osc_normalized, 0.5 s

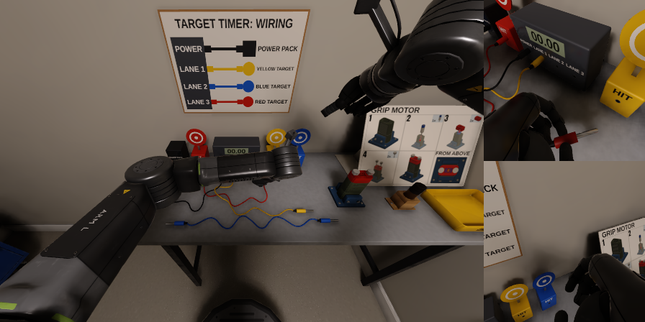R 486 -211 331, 39 39 -83, 70 -71 -1, 15, tips 17 26 106, 17 68 107, 6 44 74, -10 40 66, -21 39 59. L 518 -111 49, 26 -43 -86, -52 -82 25, 2, tips 18 -34 106, 20 -57 108, 7 -45 63, -10 -43 56, -22 -42 51. Base. Head 0 38. Camera 114 -2 503, 74 0 -67, 0 -100 0

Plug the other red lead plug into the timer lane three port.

[0.000, 0.000, 0.000, 0.000, 0.000, 0.000, 0.69, 0.000, 0.000, 0.000, 0.000, 0.000, 0.000, 0.000, 0.000, 0.000, 0.000, 0.000, 0.000, 0.000, 0.000, 0.000, 0.054, 0.304, -0.044, -0.081, 0.092, 0.449, 1.00, 0.000, 0.028, 0.014, -0.005, -0.025, 0.018, 0.000, 0.000, 0.000, 0.000, 0.000, 0.000, 0.000, 0.000, 0.000, 0.000, 0.000, 0.000, 0.000, 0.000]
